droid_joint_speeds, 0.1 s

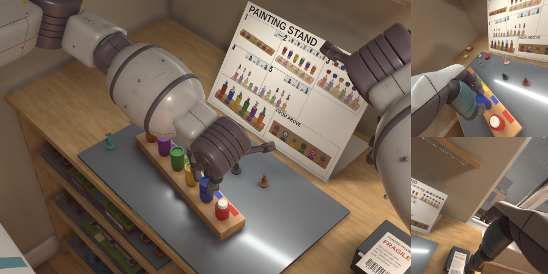R joints 106 55 -91 115 54 -74 72, 705 -207 400, 12 1 -99, 99 -10 12, 119, tips 21 -14 152, 30 130 154, 6 130 155. L joints 84 32 -101 112 55 -111 153, 561 119 103, 0 0 -100, -32 -95 0, 23, tips 22 -38 152, 34 -82 154, 9 -80 153. Torso joints 560. Camera 55 -473 997, 46 55 -70, 76 -64 0

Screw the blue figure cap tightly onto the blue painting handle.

[0.00, -0.01, 0.00, 0.00, 0.00, 0.00, 0.00, 0.00, 0.000, 0.000, 0.000, 0.000, 0.000, 0.000, 0.000, 0.000, 0.000, 0.08, 0.10, -0.21, 0.19, -0.37, 0.30, -0.56, 0.94, -0.008, -0.012, -0.002, 0.002, 0.010, -0.006, 0.000, 0.000, 0.000, 0.000]
